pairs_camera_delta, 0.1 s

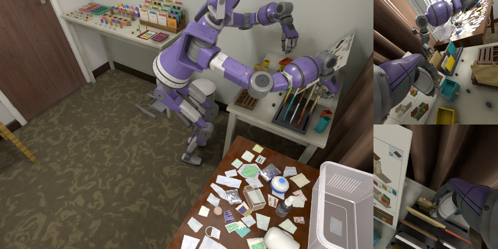R 666 -156 1076, -5 37 93, 85 50 -16, 17, tips 15 31 124, 24 63 125, 6 63 125, -10 40 66. L 564 -422 1229, 8 79 61, -23 -58 78, 20, tips 16 -29 124, 23 -64 126, 7 -64 125, -10 -40 66. Base. Camera 1590, -3 -68 -74

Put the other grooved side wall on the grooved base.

R: position x=+0 y=+4 z=+4 rotation rx=+0.0 ry=+0.1 rz=-0.1 grip=-7 thumb thumb_x=+0 thumb_y=+2 thumb_z=+0 index index_x=+0 index_y=-5 index_z=+0 middle middle_x=+0 middle_y=-4 middle_z=+0 ring ring_x=+0 ring_y=+0 ring_z=-1 | L: grip=+1 thumb thumb_x=+0 thumb_y=-1 thumb_z=+0 index index_x=+0 index_y=+0 index_z=+0 middle middle_x=+0 middle_y=+0 middle_z=+0 ring ring_x=+0 ring_y=+0 ring_z=+0 | base forward=+0 left=+0 turn_left=+0.0
